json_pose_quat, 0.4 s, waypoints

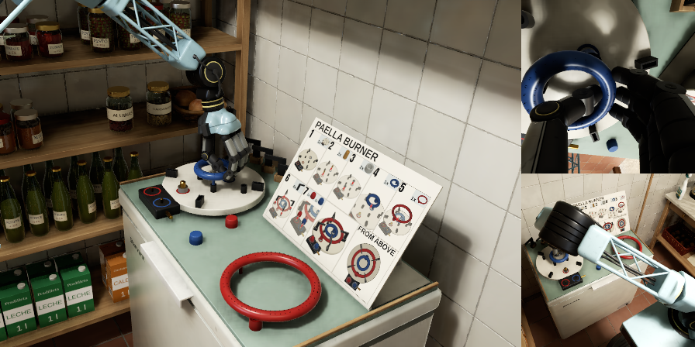R 792 219 949, 13 -24 -96, 48 -83 27, 15, tips 0 -19 175, 30 12 177, 0 19 178, -30 12 177. Base. Camera 119 -906 1623, 51 73 -46, 83 -55 5
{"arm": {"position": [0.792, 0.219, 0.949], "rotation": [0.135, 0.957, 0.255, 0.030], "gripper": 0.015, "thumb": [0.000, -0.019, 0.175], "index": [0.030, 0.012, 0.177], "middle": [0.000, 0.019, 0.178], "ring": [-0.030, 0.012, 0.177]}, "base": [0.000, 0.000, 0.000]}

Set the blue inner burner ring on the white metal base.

{"arm": {"position": [0.791, 0.219, 0.947], "rotation": [0.133, 0.957, 0.255, 0.028], "gripper": 0.017, "thumb": [0.000, -0.020, 0.175], "index": [0.030, 0.013, 0.177], "middle": [0.000, 0.020, 0.178], "ring": [-0.030, 0.013, 0.177]}}
